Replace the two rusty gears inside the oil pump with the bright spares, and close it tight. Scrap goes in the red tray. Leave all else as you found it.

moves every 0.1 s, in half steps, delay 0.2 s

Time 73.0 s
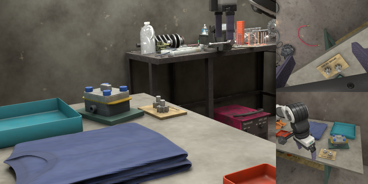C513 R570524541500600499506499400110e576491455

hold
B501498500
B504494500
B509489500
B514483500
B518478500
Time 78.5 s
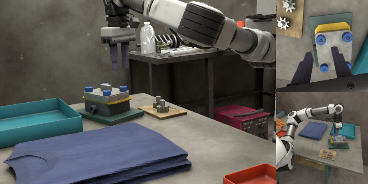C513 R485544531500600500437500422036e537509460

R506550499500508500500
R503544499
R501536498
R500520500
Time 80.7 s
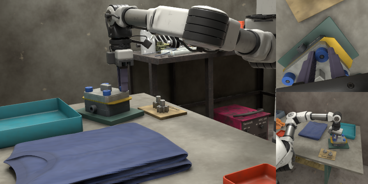C513 R487560530500600500538500408024e539509457

R501498503503390499500e506484502
R501498503503390499500e501502498
R501498503502390501500
R501498503502390501500e501502498
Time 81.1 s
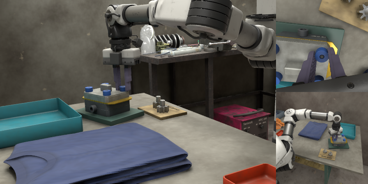C513 R487560530500600499594500465024e541503458

R501498503502392501500e499506497
R499498502502392501500e499506497
R499498502502390501500e499506497
R499498502502390501500e501500498
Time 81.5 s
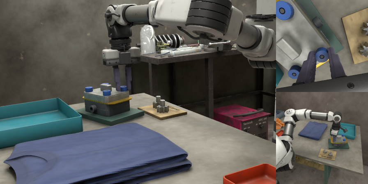C513 R487560530500600499590500544024e541502458

R499498502502390501500e499506497
R499498502502390501500
R499498502502390501500e501502498
R499498502502390501500e499506497
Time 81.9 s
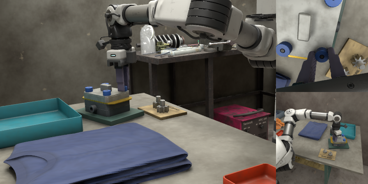C513 R487560530500600499530501595024e541503458

R499498502502390501500
R499498502502390501500e501502498
R499498502502390501500
R499498502502392501500e499506497
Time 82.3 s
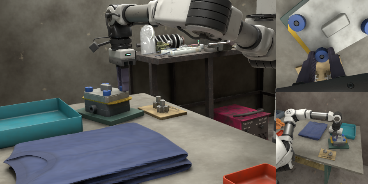C513 R487560530500600499451501587024e541502459

R499498502502392501500e499508497
R499498502502390501500
R500500500502398501510
R500500500502436501500
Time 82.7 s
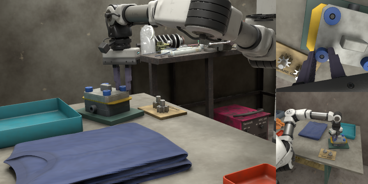C513 R487560530500600499403501525023e541503458

R500500500502476501500
hold
R500498500500500500500
hold
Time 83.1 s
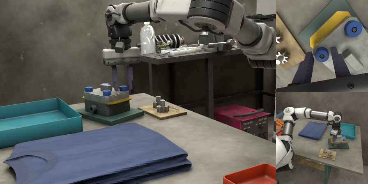C513 R487560531500600500403500476033e543499459

R500500500
hold
hold
R500500500500546500500
R500500500500592500500e488536493
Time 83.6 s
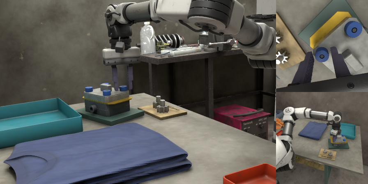C513 R487560530500600500403500475033e543499459

R500500500499610502500
R500500500499610502500
R500500500499610502500
R500500500498610499500
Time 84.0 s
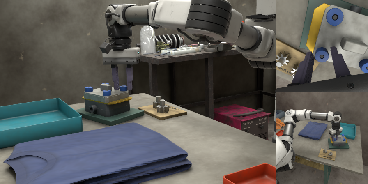C513 R487560530500600500408500538033e541504458

R500500500498610499500e488536497
R500500500500612500500
R500502500499612502500
R500500500499610502500
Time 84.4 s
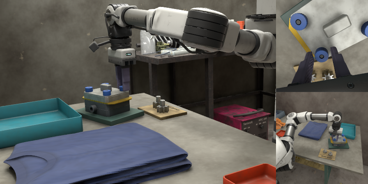C513 R487559530500600500465500594033e539511457

R500500500500610500500e497508501
R500500500500610500500e502494501
R500500500499610502500
R500500500499612502500e497508501
